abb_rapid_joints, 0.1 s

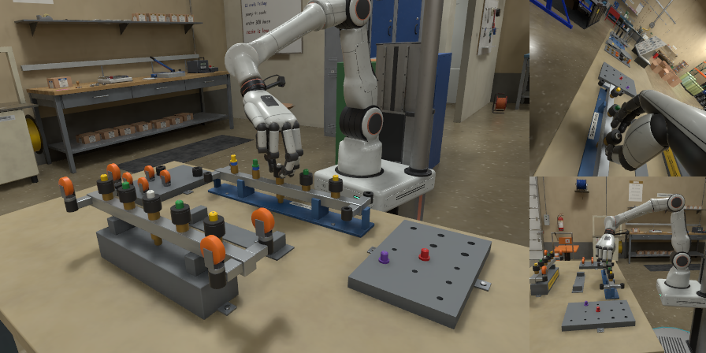R joints 2 5 108 18 82 -128, 523 121 110, 5 2 -100, 8 100 2, 36, tips 21 38 177, 34 95 178, 9 96 178, -14 57 94, -31 56 84. Torso joints 404. Base. Camera 1085 815 402, -56 -76 -33, -79 61 -5
MoveAbsJ [2.4,4.8,108.2,18.2,81.5,-128.5], vmax, fine, tool0;
g_MoveTo 36.5;
Set_thumb [21.3,37.7,177.0];
Set_index [33.8,95.3,178.4];
Set_middle [9.0,95.5,178.2];
Set_ring [-14.2,57.3,93.6];
Set_little [-30.5,55.6,84.3];
Set_torso [403.5];
Set_base [0.0,0.0,0.0];

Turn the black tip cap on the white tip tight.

MoveAbsJ [1.0,13.6,97.5,6.1,99.9,-148.2], vmax, fine, tool0;
g_MoveTo 36.3;
Set_thumb [21.2,37.5,176.9];
Set_middle [9.0,95.8,178.2];
Set_ring [-14.2,57.4,93.4];
Set_little [-29.8,55.2,83.8];
Set_base [-0.1,-0.2,0.0];
